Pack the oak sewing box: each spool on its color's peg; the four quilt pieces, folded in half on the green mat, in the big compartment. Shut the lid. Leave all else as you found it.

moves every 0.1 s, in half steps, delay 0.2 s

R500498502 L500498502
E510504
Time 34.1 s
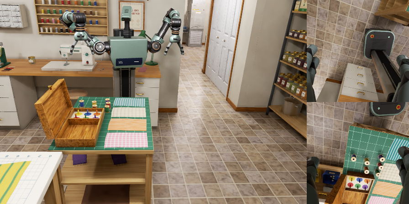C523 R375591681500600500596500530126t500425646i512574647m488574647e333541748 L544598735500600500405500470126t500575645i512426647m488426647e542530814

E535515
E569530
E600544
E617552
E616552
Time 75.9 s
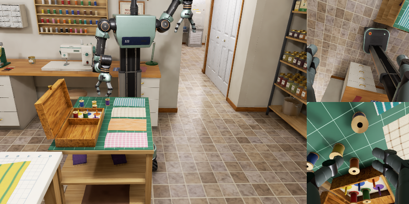C523 R418654643493597478594500466047t500467645i512531647m488532647e395628724 L560551715500600500405500470126t500575645i512426647m488426647e558483795

R507556517
R501556506500498500500
R498544502
R498526500
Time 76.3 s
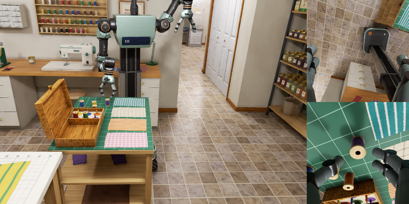C523 R422662652494597478597500474047t500467645i512531647m488532647e401629736 L560551716500600500405500470126t500575645i512426647m488426647e558483794

R498512502
hold
R498498502
hold
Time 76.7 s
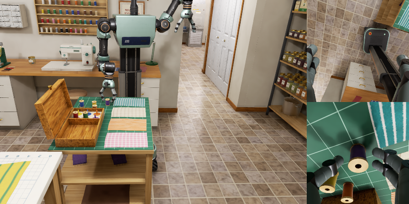C523 R422669652494597478597500475047t500467645i512531647m488532647e401629738 L560551715500600500405500470126t500575645i512426647m488426647e558483794

hold
hold
hold
R498498500
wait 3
Rt500505500i500494500m500495500
hold
Rt500505500i500494500m500495500
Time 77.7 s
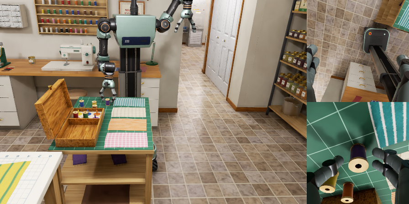C523 R422669651494597478597500475047t500467645i512531647m488532647e401629738 L560551715500600500405500470126t500575645i512426647m488426647e558483794

Rt500505500i500494500m500495500
Rt500505500i500494500m500495500
Rt500505500i500494500m500495500
Rt500505500i500494500m500495500
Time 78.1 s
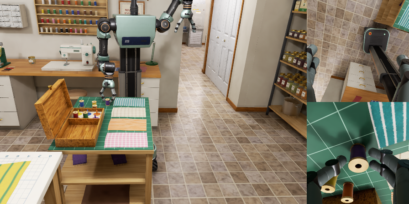C523 R422669651494597478597500475035t500473645i512525647m488526647e401629738 L560551715500600500405500470126t500575645i512426647m488426647e558483794

Rt500505500i500494500m500495500
Rt500505500i500494500m500495500
Rt500501500i500498500m500499500
Rt500505498i500496498m500497498
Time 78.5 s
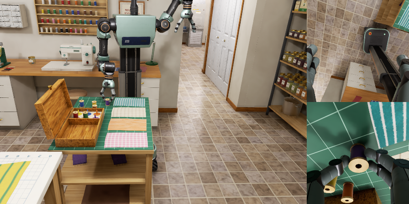C523 R422669651494597478597500475024t500479646i512518647m488521647e401629738 L560551715500600500405500470126t500575645i512426647m488426647e558483794

Rt500509497i500494497m500494498
Rt500512495i500492496m500492497
Rt500511496i500493497
Ri500493498m500490497
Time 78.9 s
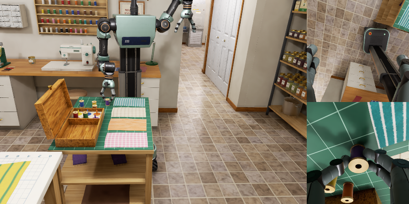C523 R422669651494597478597500475021t500480645i512516646m488520646e401629738 L560551715500600500405500470126t500575645i512426647m488426647e558483794

hold
hold
R498490502
R498480502
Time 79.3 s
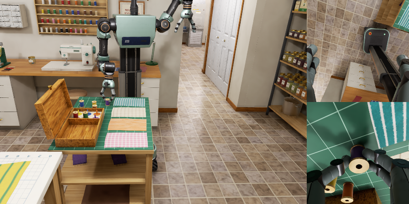C523 R422669651494597478597500475020t500481645i512515646m488520646e401629738 L560551715500600500405500470126t500575645i512426647m488426647e558483794

R498460500
R498444500
R497430496
R498432488
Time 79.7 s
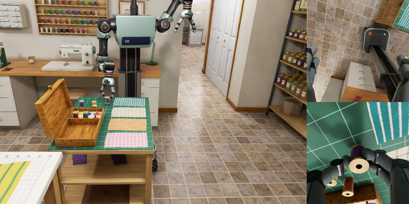C523 R422663651494597478597500475020t500481645i512515646m488520646e401629737 L560551715500600500405500470126t500575645i512426647m488426647e558483794

R495448464500506500500
R491474441500512500500
R490488425500514500500
R489494417500514500500
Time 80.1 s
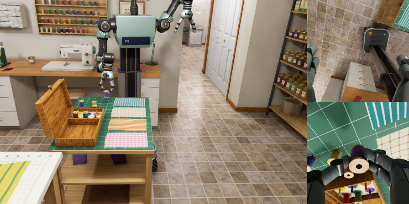C523 R422651646494597478596500472020t500481645i512515646m488520646e400629728 L560551716500600500405500470126t500575645i512426647m488426647e558483794

R491496416500514500500
R492494418500514500500
R492494420500514500500
R490494419498516500500
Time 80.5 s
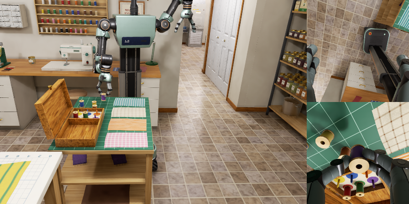C523 R420650629491598480593500462020t500481645i512515646m488520646e399626711 L560551715500600500405500470126t500575645i512426647m488426647e558483794

R490496419498516500500
R492496418498514500500
R491494416498514500500
R489494417498514500500
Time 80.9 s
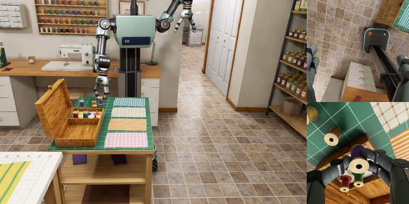C523 R418649611489598481588500452020t500481645i512515646m488520646e402620696 L560551715500600500405500470126t500575645i512426647m488426647e558483795

R489494417498514500500
R490496423498514500500
R492502434498512500500
R495512454500508498500
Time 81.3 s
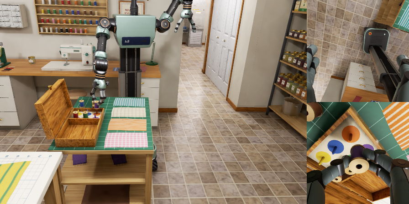C523 R416649593487597482582501443020t500481645i512515646m488520646e406611681 L560551715500600500405500470126t500575645i512426647m488426647e558483795

R496516476
R497516494
R498510502498500500500
hold
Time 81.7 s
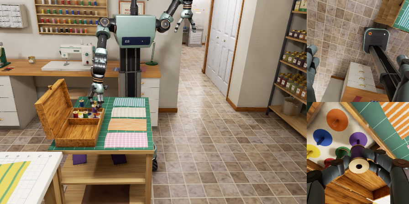C523 R415652584487598483579500439020t500481645i512515646m488520646e408603672 L560551715500600500405500470126t500575645i512426647m488426647e558483795

R500498502
hold
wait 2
R498500502
R501504504
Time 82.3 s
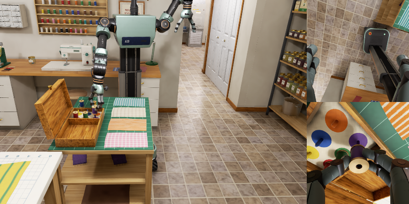C523 R415653584486597482579500439020t500481645i512515646m488520646e409603673 L560551715500600500405500470126t500575645i512426647m488426647e558483795

R501508504
R500508502
R498508502
R498506502
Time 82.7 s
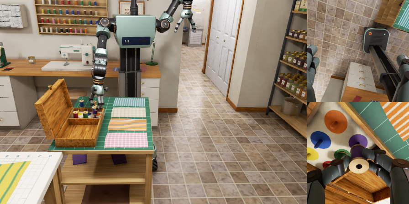C523 R415654584486597482579500439020t500481645i512515646m488520646e409603673 L560551715500600500405500470126t500575645i512426647m488426647e558483795

R498508502
R500508502
R500506502
R500506502
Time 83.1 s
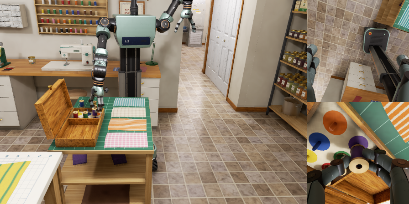C523 R415656584486598482579500439020t500481645i512515646m488520646e409604673 L560551715500600500405500470126t500575645i512426647m488426647e558483795

R498508502
R498508502
R498508502
R500506502
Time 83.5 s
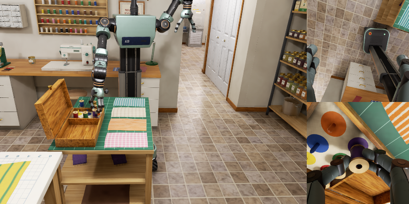C523 R415658584486597482579500439020t500481645i512515646m488520646e409604673 L560551715500600500405500470126t500575645i512426647m488426647e558483795

R500506502
R498508502
R498506502
hold
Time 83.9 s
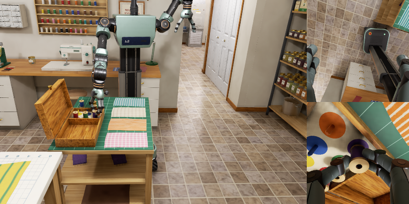C523 R415660584486597482579500439020t500481645i512515646m488520646e409604673 L560551715500600500405500470126t500575645i512426647m488426647e558483795

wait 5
R501498504
hold
Ri500494499
hold
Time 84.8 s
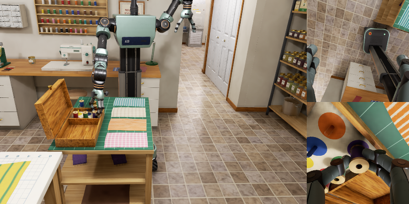C523 R415661584486597482579500439020t500481645i512515646m488520646e409604673 L560551715500600500405500470126t500575645i512426647m488426647e558483795

Rt500508497i500496498m500492497
Rt500503499i500498499m500497499
Rt500499500i500501500m500501500
Rt500498500i500502500m500502500
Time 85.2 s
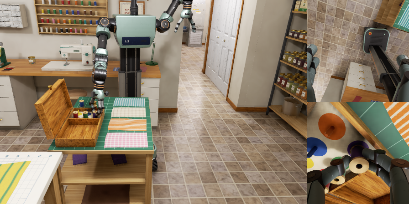C523 R416661584486597482579500439020t500481645i512515647m488520646e409604673 L560551715500600500405500470126t500575645i512426647m488426647e558483795

Rt500497500i500503500m500503500
Rt500496500i500504500m500504500
Rt500492500i500511500m500507500
Rt500494500m500505500
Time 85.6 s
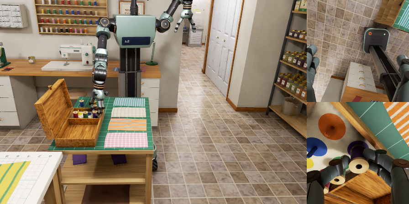C523 R416661584486597482579500439025t500478645i512517647m488522647e409604673 L560551715500600500405500470126t500575645i512426647m488426647e558483795

hold
hold
Rt500499500
hold
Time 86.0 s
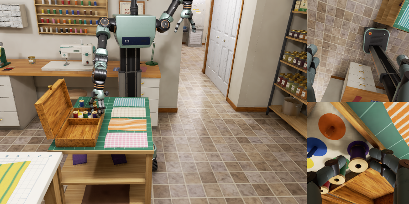C523 R416661584486597482579500439040t500471645i512527647m488528647e409604673 L560551715500600500405500470126t500575645i512426647m488426647e558483795

hold
R498488502t500496500i500504500m500504500
R498476502
R499460504
R497450509i500502500
R490456530
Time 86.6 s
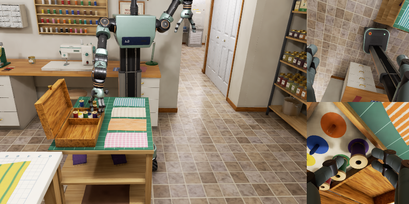C523 R416658584486597482579500439046t500468645i512531647m488531647e409604673 L560551715500600500405500470126t500575645i512426647m488426647e558483795

R484472553
R481490572
R478500582
R477504585
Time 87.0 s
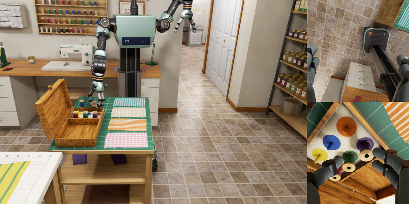C523 R414651592486597482579500439048t500467645i512532647m488532647e406608677 L560551715500600500405500470126t500575645i512426647m488426647e558483795

R477506585
R479506584
R477506587
R479506584
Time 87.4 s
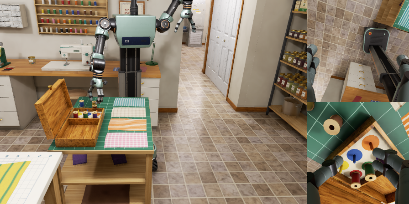C523 R409652610486597482579500439048t500467645i512532647m488532647e397617691 L560551715500600500405500470126t500575645i512426647m488426647e558483795

R477506587
R477506585
R478508580
R483524563
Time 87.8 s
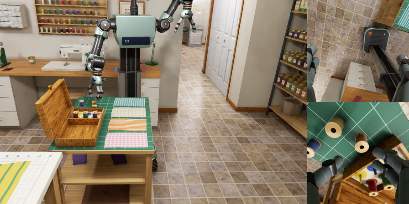C523 R404653627486597482579500439048t500467645i512532647m488532647e385622706 L560551715500600500405500470126t500575645i512426647m488426647e558483795

R489542544
R493556523
R497560509
R500546500
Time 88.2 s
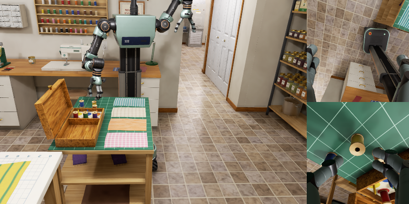C523 R401660639486597482579500439048t500467645i512532647m488532647e376622718 L560551716500600500405500470126t500575645i512426647m488426647e558483795

R500528500
R498512502
hold
hold
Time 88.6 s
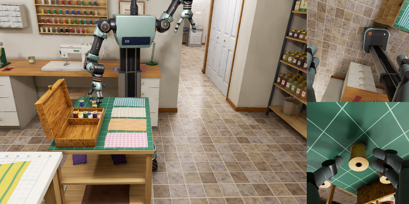C523 R401668639486598482579500439048t500467645i512532647m488532647e378623722 L560551715500600500405500470126t500575645i512426647m488426647e558483794

hold
Rt500504500i500496500m500496500
Ri500495500m500495500
Rt500504500i500495500m500495500
Rt500504500i500495500m500495500
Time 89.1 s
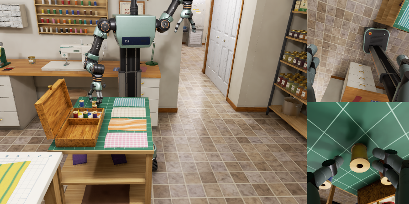C523 R401669640486597482579500439047t500467645i512531647m488531647e378623722 L560551715500600500404500470126t500575645i512426647m488426647e558483794

Rt500504500i500495500m500495500
Rt500504500i500495500m500495500
Rt500504500i500495500m500495500
Rt500504500i500495500m500495500
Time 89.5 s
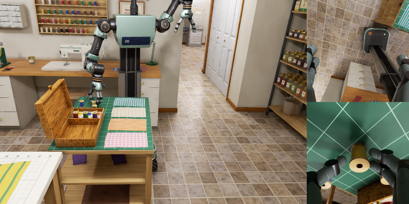C523 R401669640486597482579500439035t500473645i512525647m488525647e378623722 L560551715500600500405500470126t500575645i512426647m488426647e558483795

Rt500504500i500495500m500495500
Rt500504500i500495500m500495500
Rt500499500i500495500m500499500
Rt500499500i500498500
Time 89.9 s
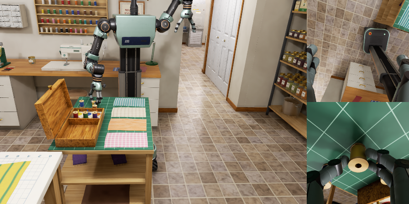C523 R401669640486597482579500439025t500477645i512519647m488520647e378623722 L560551715500600500405500470126t500575645i512426647m488426647e558483795

Rt500505499i500498499m500496499
Rt500510497i500496498m500493498
hold
Ri500495499m500493498
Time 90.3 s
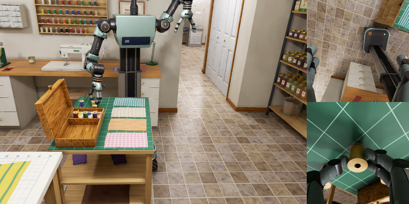C523 R401668640486597482579500439024t500477646i512517647m488519647e378623722 L560551715500600500405500470126t500575645i512426647m488426647e558483795

hold
hold
R500490502t500508498i500495498m500492498
R500480502i500494498
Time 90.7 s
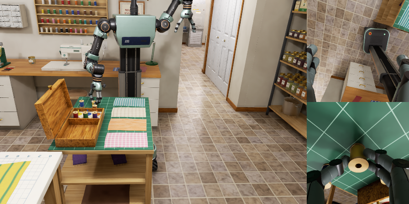C523 R401669640486597482579500439021t500479645i512517647m488518647e378623722 L560551715500600500405500470126t500575645i512426647m488426647e558483794

R498462500
R498448500t500509497m500492497
R498436498
R497432492
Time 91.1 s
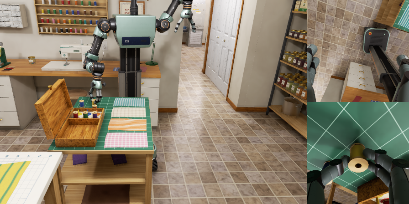C523 R401665639486597482579500439021t500479645i512516647m488518647e377623721 L560551715500600500405500470126t500575645i512426647m488426647e558483794

R490446475500504500500
R481466456500508500500m500491497
R475482441500510500500
R473490431500512500500t500510497i500493498
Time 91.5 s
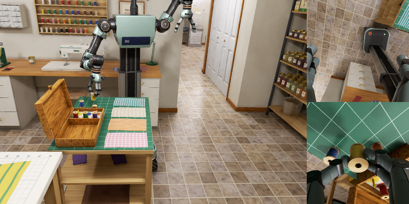C523 R400652637486597482579500438021t500479645i512516647m488518647e373620714 L560551716500600500405500470126t500575645i512426647m488426647e558483794

R473494427500512500500
R471494428500512500500
R471494430498512500500
R471494430498512500500
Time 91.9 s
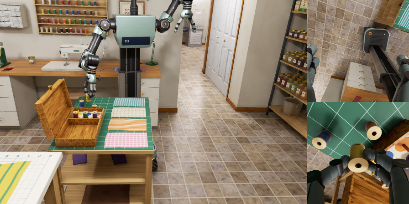C523 R395650623485598484573500432021t500479645i512516647m488518647e375617703 L560551715500600500405500470126t500575645i512426647m488426647e558483795

R473494429498510500500
R473494431498510500500
R479502444500508502500
R486512462500506502500
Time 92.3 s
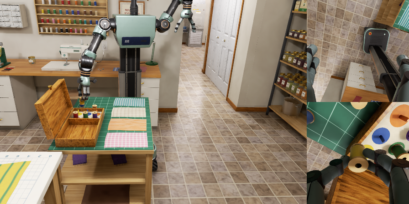C523 R389649607484598485567500426021t500479645i512516647m488518647e379612691 L560551715500600500405500470126t500575645i512426647m488426647e558483795

R491516481498504500500
R495514497
R499510504
hold
